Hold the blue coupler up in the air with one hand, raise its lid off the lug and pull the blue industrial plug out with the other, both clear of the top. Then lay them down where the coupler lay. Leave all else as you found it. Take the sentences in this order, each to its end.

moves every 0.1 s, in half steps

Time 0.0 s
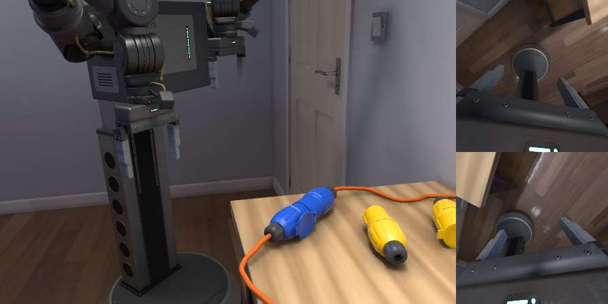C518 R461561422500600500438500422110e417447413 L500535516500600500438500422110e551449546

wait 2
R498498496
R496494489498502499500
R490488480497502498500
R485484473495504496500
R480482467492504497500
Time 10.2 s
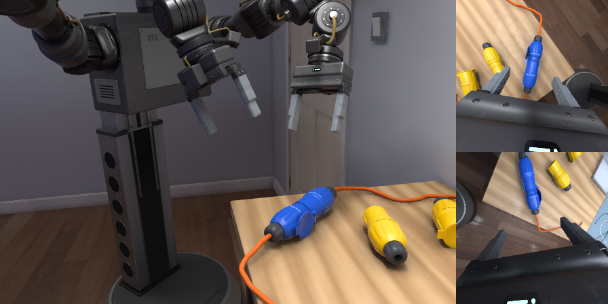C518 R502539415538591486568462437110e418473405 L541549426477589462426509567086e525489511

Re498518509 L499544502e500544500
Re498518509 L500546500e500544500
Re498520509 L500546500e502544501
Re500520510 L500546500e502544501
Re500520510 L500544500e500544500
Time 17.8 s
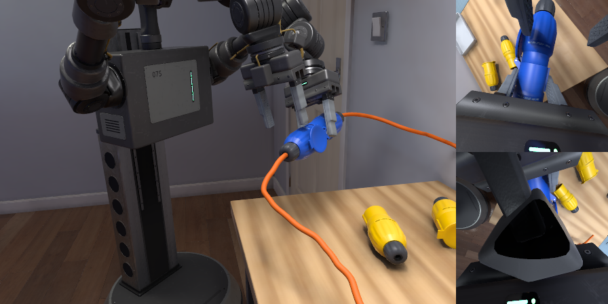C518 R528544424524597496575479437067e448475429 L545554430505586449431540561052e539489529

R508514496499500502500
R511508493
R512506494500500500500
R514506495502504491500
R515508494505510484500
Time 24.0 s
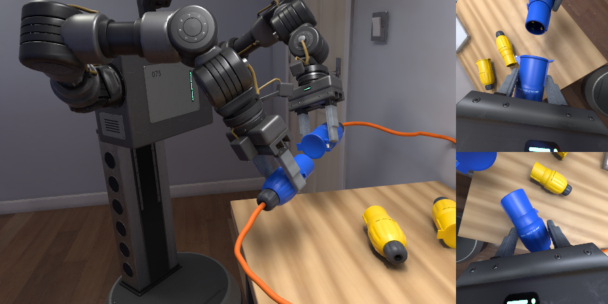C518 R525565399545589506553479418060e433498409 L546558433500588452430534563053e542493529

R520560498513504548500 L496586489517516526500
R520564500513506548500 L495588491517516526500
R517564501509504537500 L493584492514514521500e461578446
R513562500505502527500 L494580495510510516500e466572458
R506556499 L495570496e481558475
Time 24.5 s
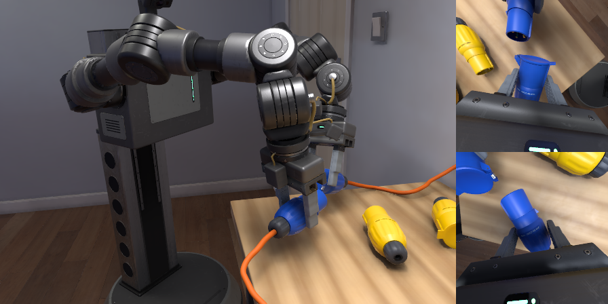C518 R529581399512598515553507416060e467506427 L545580430477591465433511573052e535511517

R503546500 L497558498e494544488
R501534498 L500542500e502530497
R500524500 L498526499499502502500e503518500
R500512500 L499514502e503510500
L500510503e499508502
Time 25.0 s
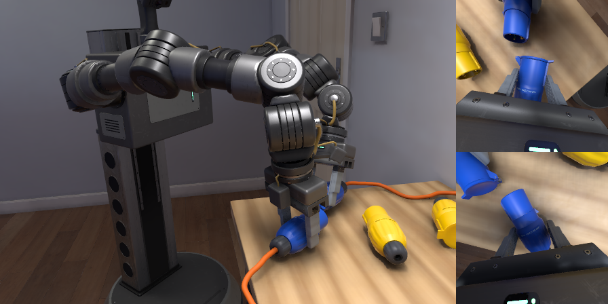C518 R530589399511598515553507416060e470512427 L545589430476591466434511574052e534518515

Le502506501
Le502504501
hold
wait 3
R501504498
hold
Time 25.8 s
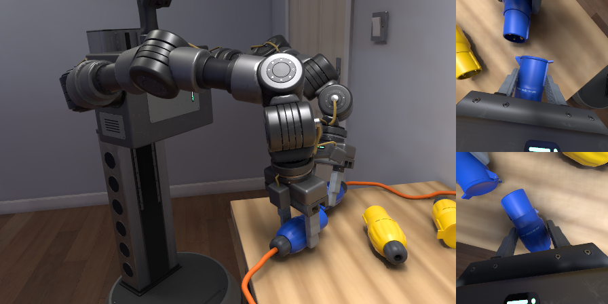C518 R530589399511598515553507416059e470512427 L545589430476591465434511574052e535518515

hold
L501500498500500500500
hold
hold
L500500500
L500498500
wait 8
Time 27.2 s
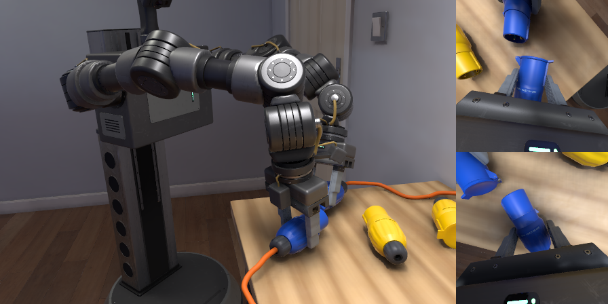C518 R530589399511598515553507416059e470512427 L545588430476591465434511574052e535518515

R501504498500500500515 L500502500500500500522
hold
L500500500
hold
R500500500
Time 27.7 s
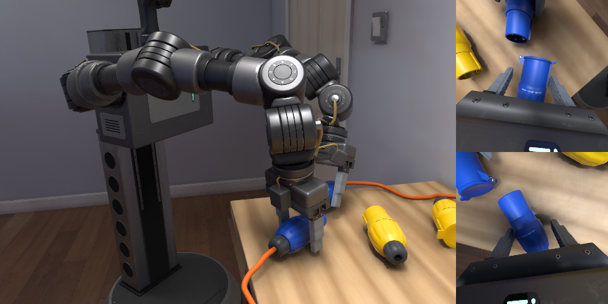C518 R530590398511598515553507416074e470512427 L545589430476591465434511574074e535518515

hold
R497490500 L502494504502500501500
R495476496 L504486511
R488454496500500500536 L505466519502500501536
R478434498 L505442532
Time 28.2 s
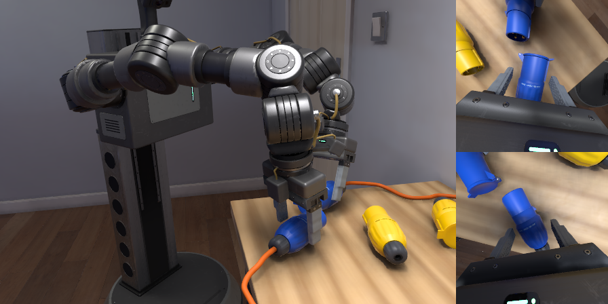C518 R528584398511598515553507416081e469509427 L546584432475591466434510574081e536515517

R466420504 L502422542
R453418509 L493416551
R445422512 L486420550
R445432512 L484430546502500501500
R453444511 L485442539
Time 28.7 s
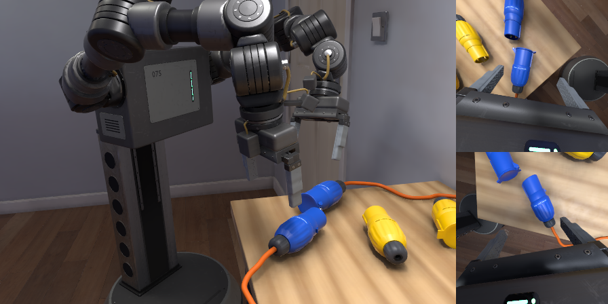C518 R516565400511598515553507416110e455494422 L544565444475591466433510574110e547499530

R465454508 L491454531
R479468507 L496468522
R490484503 L499484512
hold
hold
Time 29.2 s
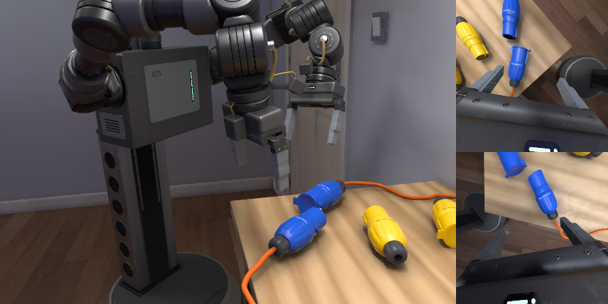C518 R513559401511598515553507416110e449489420 L543560447475591466433509574110e549494535

hold
L500500500
hold
R499498502
R499498502
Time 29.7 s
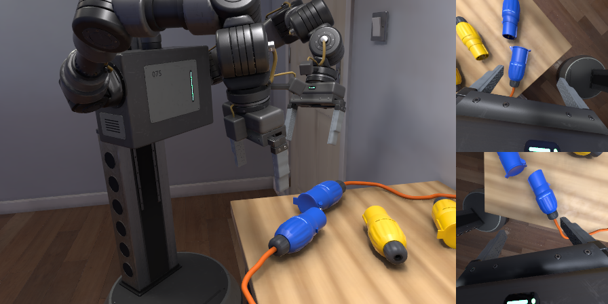C518 R513559401511598515553507416110e449489421 L543560447475591466434509574110e549494534

hold
hold
hold
hold
hold
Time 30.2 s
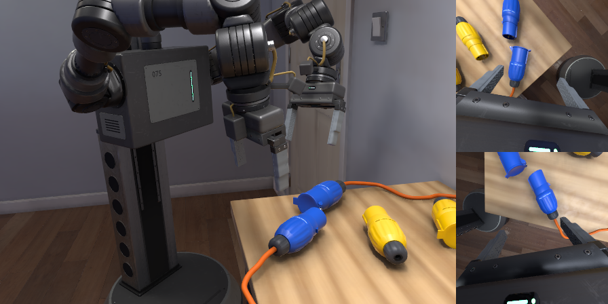C518 R512559401511598515553507416110e449489420 L543560447475591466434509574110e549494534

hold
hold
hold
hold
hold
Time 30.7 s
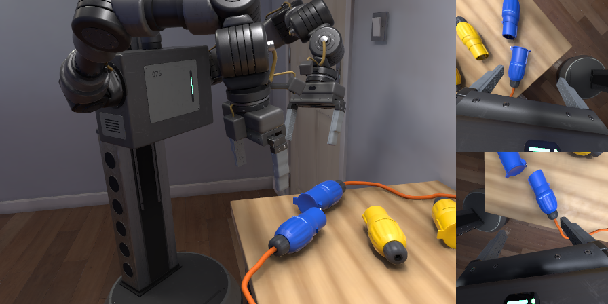C518 R512559401511598515553507416110e449489420 L543560447475591466434509574110e549494534

done
